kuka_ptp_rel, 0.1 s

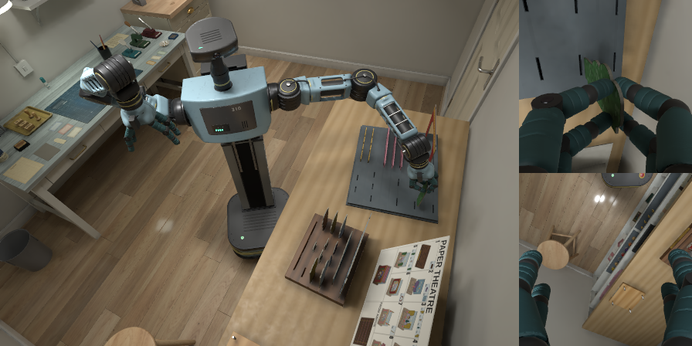R joints -21 147 64 80 -37 116 136, 367 -184 570, 0 0 -100, 0 100 0, 112, tips 19 -66 131, 19 66 131, -19 66 131, -19 -66 131. L joints 78 94 -89 80 -106 68 58, 396 685 155, 14 33 -93, 37 86 36, 0, tips 19 14 131, 19 0 127, -19 0 126, -19 15 131. Torso joints 767. Base. Camera 998 146 1162, -61 -5 -79, 8 99 -13

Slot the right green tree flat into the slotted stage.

L: PTP_REL {A1 0.27, A2 0.34, A3 0.66, A4 1.92, A5 -0.57, A6 1.34, A7 1.33}
